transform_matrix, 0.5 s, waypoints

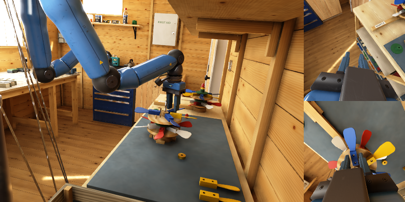R 588 -180 157, 9 2 -100, 24 -97 0, 30. L 504 370 254, 64 23 -73, 15 -97 -18, 30. Base. Camera 16 -865 432, 53 80 -27, 84 -53 8
right matrix: 0.965 0.245 0.094 0.588 0.244 -0.970 0.020 -0.180 0.096 0.004 -0.995 0.157; gripper: 0.030
left matrix: 0.755 0.148 0.639 0.504 -0.004 -0.973 0.230 0.370 0.656 -0.176 -0.734 0.254; gripper: 0.030
base: 0.000 0.000 0.000

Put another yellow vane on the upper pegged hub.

right matrix: 0.994 -0.003 0.113 0.566 -0.001 -1.000 -0.010 -0.268 0.113 0.010 -0.993 0.172
left matrix: 0.755 0.148 0.639 0.504 -0.004 -0.973 0.230 0.370 0.656 -0.176 -0.734 0.255
